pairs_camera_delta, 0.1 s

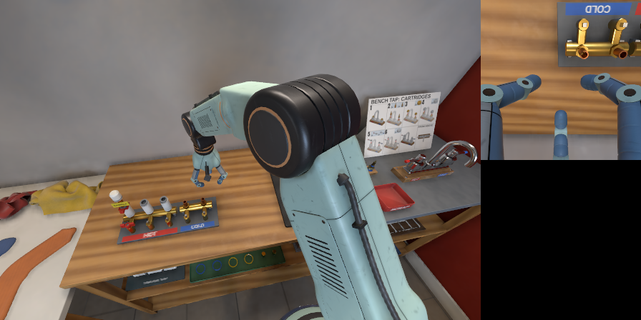R -112 69 695, 0 69 73, -94 -24 23, 57, tips 0 -36 146, 31 18 146, -32 18 146. Base. Head -11 45. Camera 1561, 0 -71 -71

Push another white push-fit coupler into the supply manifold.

position x=+51 y=-15 z=+15 rotation rx=+0.0 ry=+0.2 rz=-0.1 grip=+1 thumb thumb_x=+0 thumb_y=+0 thumb_z=+0 index index_x=+0 index_y=+0 index_z=+0 middle middle_x=+0 middle_y=+0 middle_z=+0 | base forward=+0 left=+0 turn_left=+0.0
